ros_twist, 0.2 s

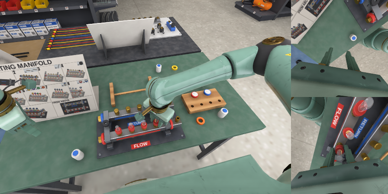R 350 -123 114, 0 0 -100, 80 60 0, 30. L 372 305 221, 0 0 -100, -82 -58 0, 41. Base. Camera 106 -17 631, 59 -14 -79, -23 -97 0

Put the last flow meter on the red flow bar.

right_twist: {linear: {x: -0.001, y: -0.001, z: -0.002}, angular: {x: 0.00, y: 0.00, z: 1.06}}
right_gripper: {position: 0.038}
left_twist: {linear: {x: 0.000, y: 0.000, z: 0.000}, angular: {x: 0.00, y: 0.00, z: 0.00}}
left_gripper: {position: 0.041}
cmd_vel: {linear: {x: 0.000, y: 0.000}, angular: {z: 0.00}}
